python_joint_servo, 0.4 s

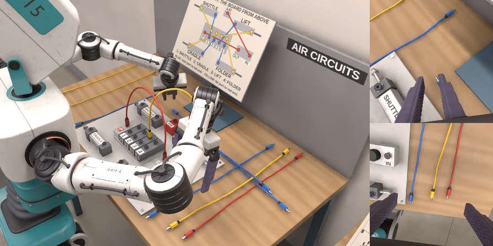R joints 120 61 -111 104 112 -101 38, 383 -326 179, -21 -1 -98, 6 -100 0, 128. L joints 95 5 -106 59 73 -91 -62, 626 146 88, 27 45 -85, 89 -46 4, 27. Torso joints 385. Base. Camera -70 -924 1000, 45 62 -64, 81 -59 0
right.servo_j([2.101, 1.068, -1.944, 1.823, 1.961, -1.769, 0.672])
right.gripper.move(0.128)
left.servo_j([1.658, 0.091, -1.857, 1.036, 1.277, -1.595, -1.086])
left.gripper.move(0.027)
torso.move(0.385)
base.move(0.000, 0.000, 0.000)

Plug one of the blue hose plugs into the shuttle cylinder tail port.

right.servo_j([2.101, 1.067, -1.944, 1.824, 1.961, -1.769, 0.674])
left.servo_j([1.546, -0.122, -1.984, 0.764, 1.129, -1.564, -1.148])
left.gripper.move(0.065)
